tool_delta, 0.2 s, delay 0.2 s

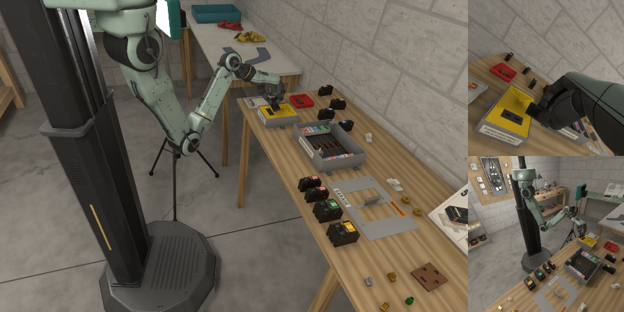R 194 597 1087, 34 94 1, 93 -34 15, 8, tips 20 43 148, 31 70 150, 8 70 150, -14 51 68. Base. Camera 735, 3 65 76, 100 -4 0

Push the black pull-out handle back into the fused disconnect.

R532510488527505490492t503525490i498488496m499487494r500499500 B500500500
